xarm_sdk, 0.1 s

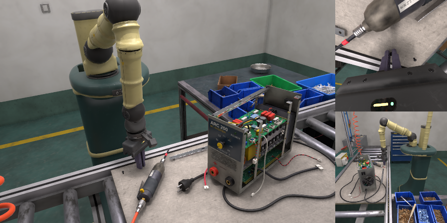R 421 38 66, 0 -1 -100, 57 -82 1, 7. Camera 1178 -114 670, -84 30 -46, 37 93 -6
arm.set_servo_cartesian([421.3, 38.0, 66.0, 179.6, 0.1, 35.1])
arm.set_gripper_position(54)

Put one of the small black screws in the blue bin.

arm.set_servo_cartesian([421.2, 38.0, 65.8, 179.7, -0.1, 35.1])
arm.set_gripper_position(0)
